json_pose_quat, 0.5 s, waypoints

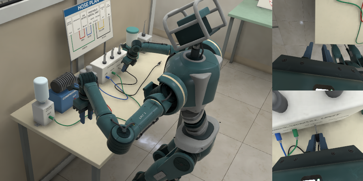R 570 -288 849, 36 0 -93, 0 -100 0, 14. L 318 401 1025, 4 -2 -100, -19 -98 1, 31. Base. Camera -397 1269 1977, 40 -72 -57, -84 -53 8
{"right": {"position": [0.570, -0.288, 0.849], "rotation": [0.000, 0.983, 0.001, 0.183], "gripper": 0.014}, "left": {"position": [0.318, 0.401, 1.025], "rotation": [0.007, 0.995, -0.096, 0.021], "gripper": 0.031}, "base": [0.000, 0.000, 0.000]}

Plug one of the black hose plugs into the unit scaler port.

{"right": {"position": [0.597, -0.289, 0.848], "rotation": [0.001, 0.983, 0.001, 0.183], "gripper": 0.000}}
